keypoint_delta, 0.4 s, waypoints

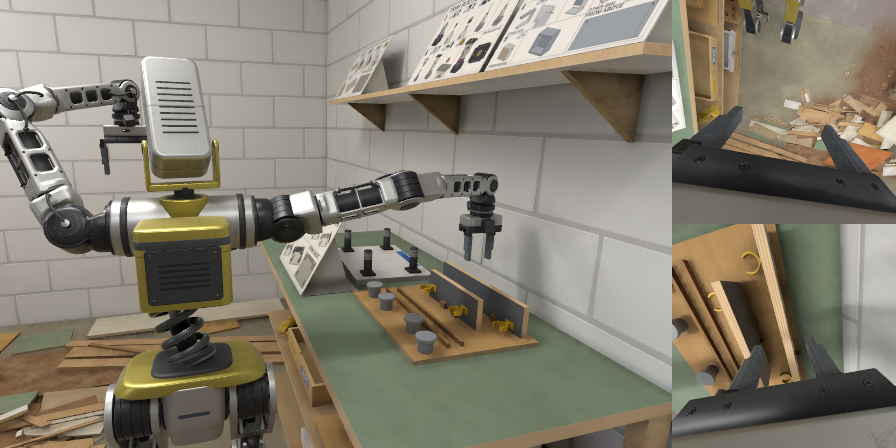R 416 365 1214, 0 100 0, 96 0 28, 56. L -568 125 1214, 0 100 0, -96 0 -28, 110. Base. Camera 1371, 0 22 98, 100 -1 0

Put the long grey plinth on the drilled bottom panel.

R507585478510499503489499497 L500500500 B500500500
